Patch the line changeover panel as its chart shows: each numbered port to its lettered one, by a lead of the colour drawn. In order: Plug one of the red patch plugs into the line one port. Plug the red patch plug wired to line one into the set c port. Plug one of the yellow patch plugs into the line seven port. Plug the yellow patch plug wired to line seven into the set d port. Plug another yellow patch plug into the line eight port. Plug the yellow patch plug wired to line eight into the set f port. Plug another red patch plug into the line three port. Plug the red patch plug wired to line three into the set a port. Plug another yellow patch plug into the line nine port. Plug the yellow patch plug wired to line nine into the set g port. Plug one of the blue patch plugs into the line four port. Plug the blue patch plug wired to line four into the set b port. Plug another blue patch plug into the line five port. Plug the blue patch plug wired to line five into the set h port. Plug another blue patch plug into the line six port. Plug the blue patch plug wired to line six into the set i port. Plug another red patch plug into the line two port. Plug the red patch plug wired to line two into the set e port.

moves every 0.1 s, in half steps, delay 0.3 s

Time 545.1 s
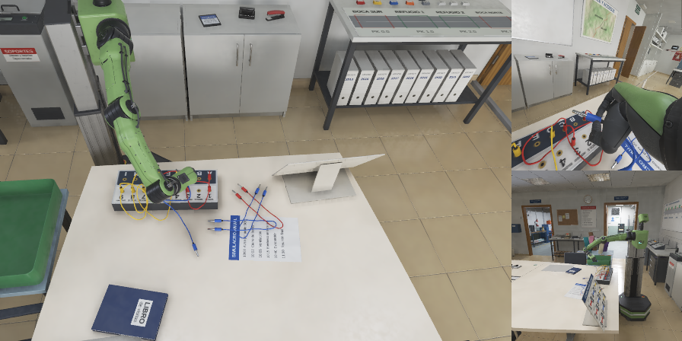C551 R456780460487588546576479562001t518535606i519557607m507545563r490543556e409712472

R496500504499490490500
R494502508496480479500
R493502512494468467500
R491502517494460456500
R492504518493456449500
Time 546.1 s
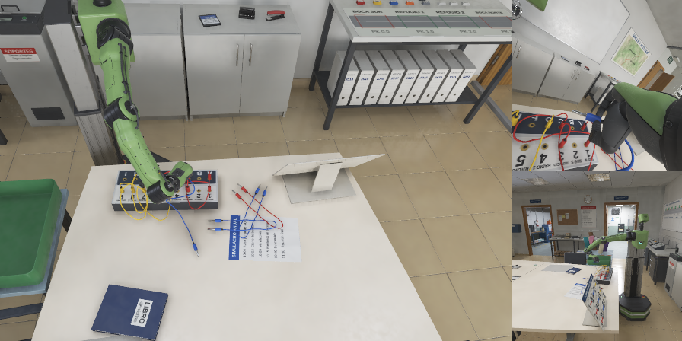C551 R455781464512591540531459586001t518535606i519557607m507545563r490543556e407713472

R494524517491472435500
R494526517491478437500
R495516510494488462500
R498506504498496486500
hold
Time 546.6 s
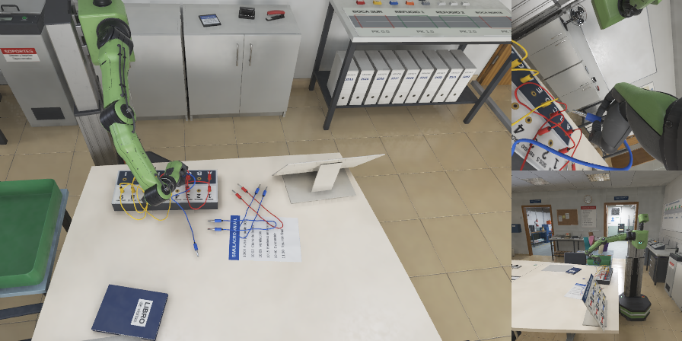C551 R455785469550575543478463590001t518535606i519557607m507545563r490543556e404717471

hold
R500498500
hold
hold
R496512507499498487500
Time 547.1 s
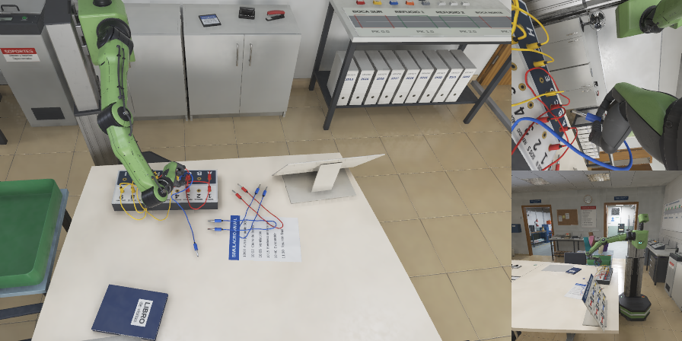C551 R455787470560566545467470589001t518535606i519557607m507545563r490543556e401719471

R490522512497494473500
R487526515497494467500
R484528518495494466500
R474540525494496462500
R464552531494500459500
R464546529495502466500
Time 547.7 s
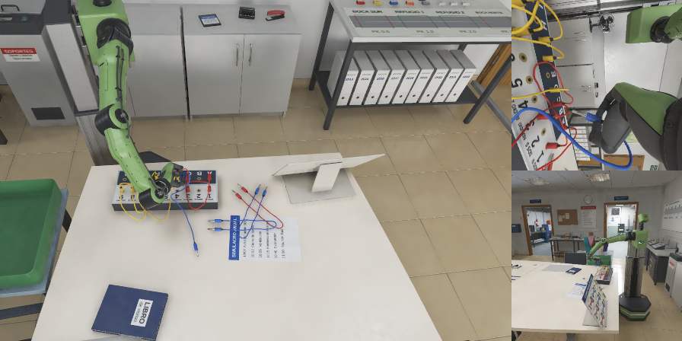C551 R453790472569557545460478589001t518535606i519557607m507545563r490543556e398721471

R472532523497502476500
R485516514498500489500
R498506504497500497500
hold
R500498500
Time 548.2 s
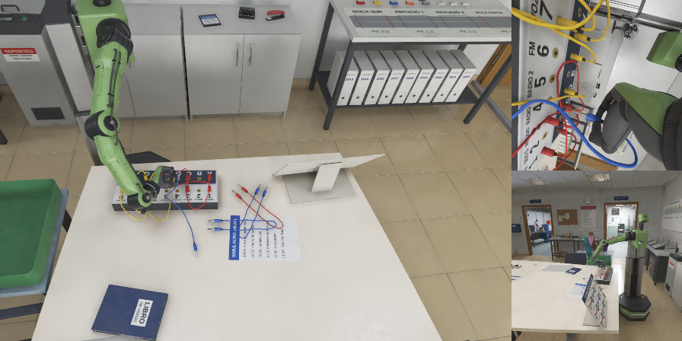C551 R446801479584534544455496589001t518535606i519557607m507545563r490543556e388729473

R497500500
R497510500499504501500
R499522501497510500500
R500532500494514500500
R499536499493516501500
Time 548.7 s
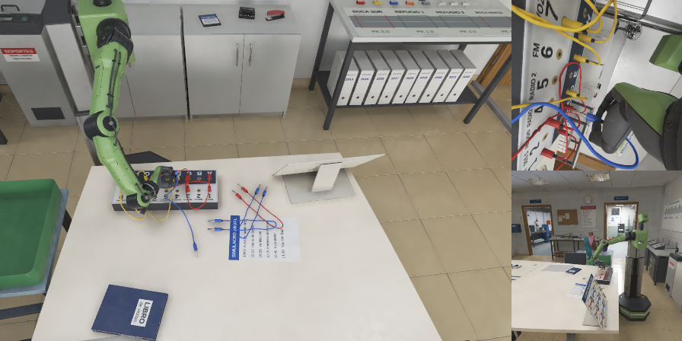C551 R446801480584533543455497589001t518535606i519557607m507545563r490543556e387730473

R497532500496514501500
R499524501497512500500
R501514501
R500504500
hold
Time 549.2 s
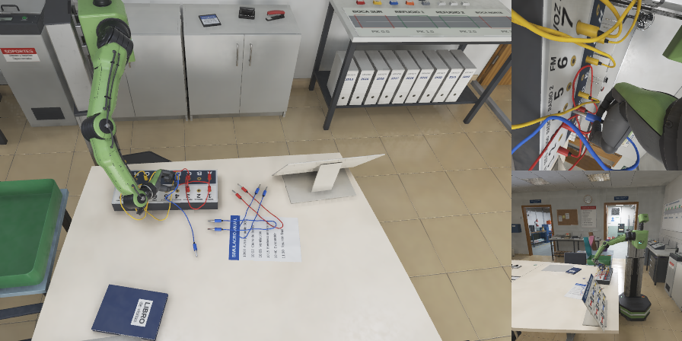C551 R445809479588535532466501594001t518535606i519557607m507545563r490543556e383734475

hold
R500502500500502506500
R501506501500502511500
R501508501500504508500
R500510500500506503500
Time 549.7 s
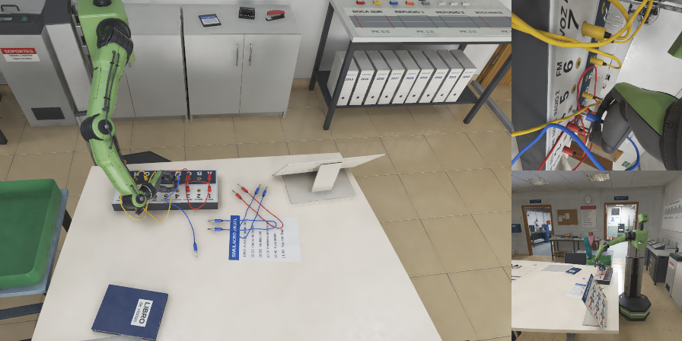C551 R445811479589535529469501595001t518535606i519557607m507545563r490543556e382735475

R500510500500506500500
R500508500500504500500
hold
hold
hold
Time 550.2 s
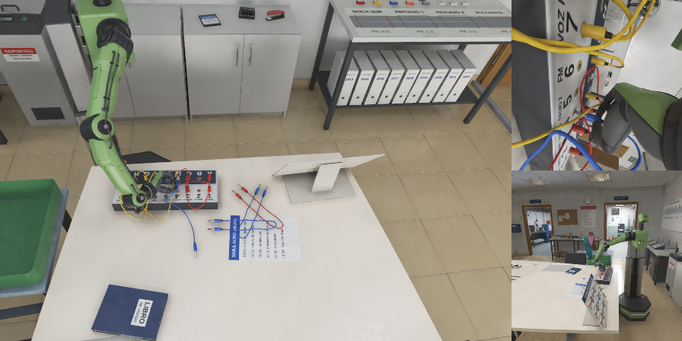C551 R446814479588540525473500596001t518535606i519557607m507545563r490543556e382735475

hold
R499504499500502500500
R499506499500504500500
R499510499500506500500
R499514499499508501500
R497518500499510501500
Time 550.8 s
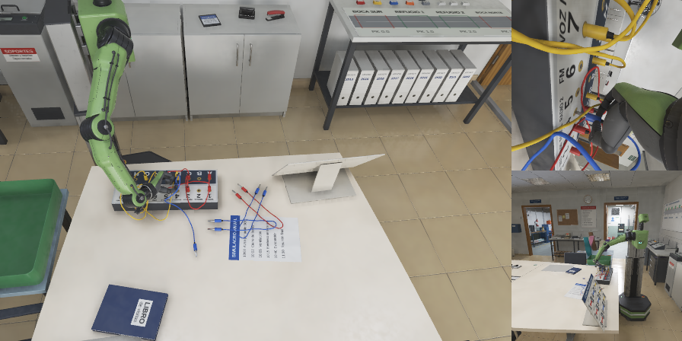C551 R446814479589539524474500597001t518535606i519557607m507545563r490543556e381736476

R499520501500510500500
R500522500500510500500
R499524499499510501500
R500522497500508500500
R499520499500506500500
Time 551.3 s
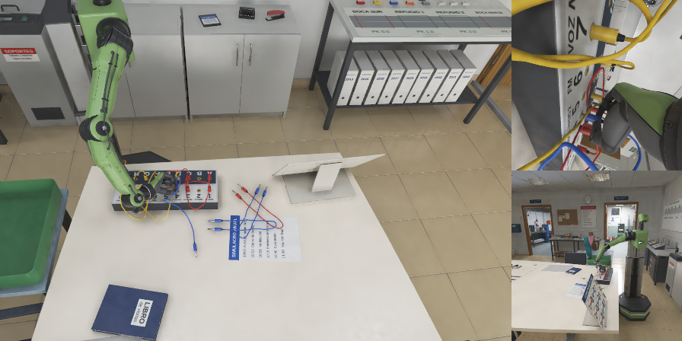C551 R446818479590539518481499598001t517535605i518557608m507545563r490543556e379739477

R499518499500506500500
R499516499
R499514499499504501500
hold
hold
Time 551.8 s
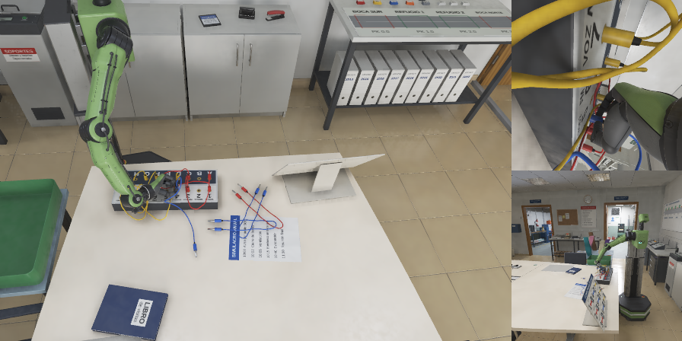C551 R446821479591539513487499599001t515535605i518557608m507545563r490543556e378742479

hold
Rt506517490i504482488m500500501
R499510499t505508498i502492495m500499505r500499504
R499510499500502500500t504497502i500504499m500498508r500498508
R499508499t503493501i499509500m499500506r500499507
R501502499t503491501i499510500m499500506r500499506
Ri499508501m500500502
R500496503t500498500i499505500m500500502
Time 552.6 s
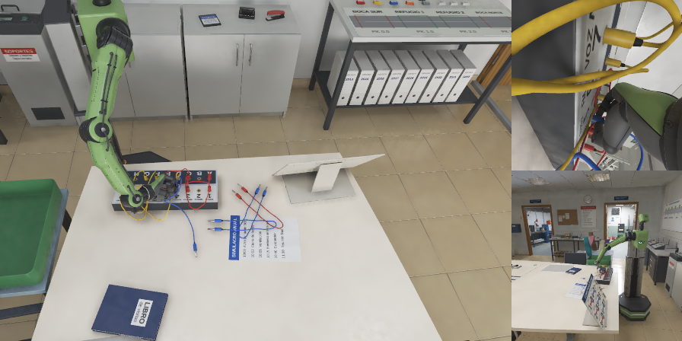C551 R445822479591540512488499599001t515535606i519559607m507544568r490541560e378743479

R496494501501498499500m500500502
R480484497504492499500
R462470495507484499500
R448446491513476496500i500499500
R440424488519470494500i500497500
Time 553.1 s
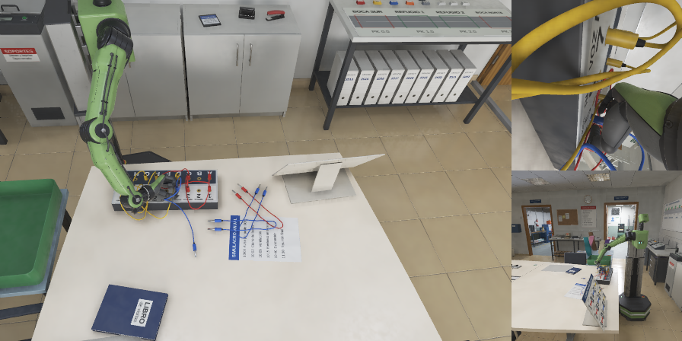C551 R445822478591540512487498599014t517527606i517569607m506544573r490540566e378743479

R449412487520468492500
R464412490520468492500
R478428494516474493500
R485448495511482495500
R490472498
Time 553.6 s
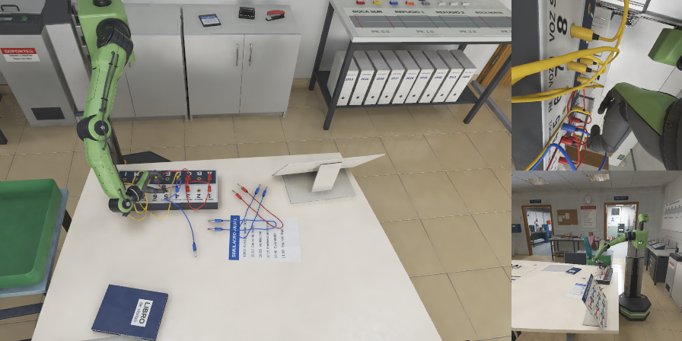C551 R432806476587533537465487593013t517527606i517568607m506543574r490540566e379736476

hold
R500498503
R500498503500500500500
hold
R501492501500500500500e500492500
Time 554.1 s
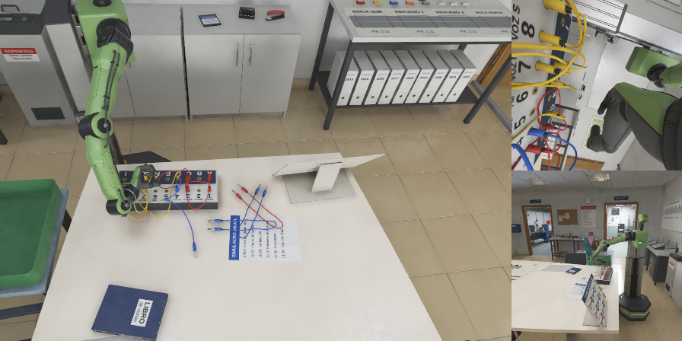C551 R428794475581526552452481586013t517527606i517567607m506543574r490540566e382732474

R501484501e500484500
R499484501e500484500
R499492501
hold
hold
hold
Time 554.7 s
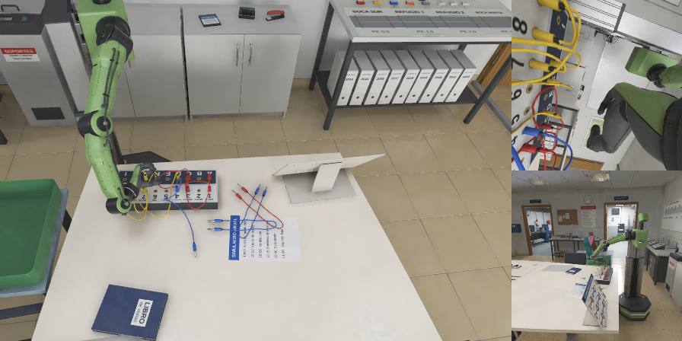C551 R428792476581526552452481585013t517527606i517567607m506543574r490540566e382730474

hold
R513484488500496514500
R525470474499494528500
R538460464497494544500
R548452460497496558500
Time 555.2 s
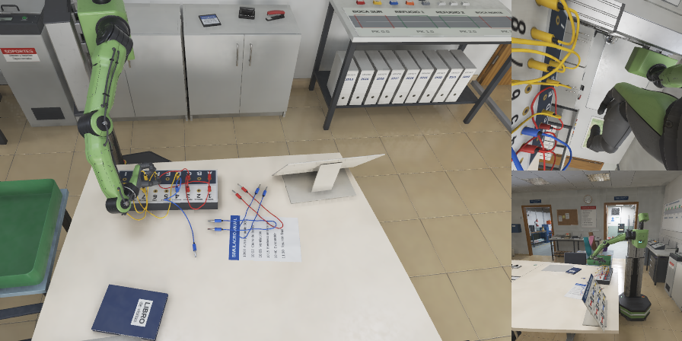C551 R428791475581527552452480585013t517527606i517567607m506543574r490540566e382730474

R548452463498504565500
R542460469498512568500
R536466474498518568500
R532472478498522565500
R530476480499528564500
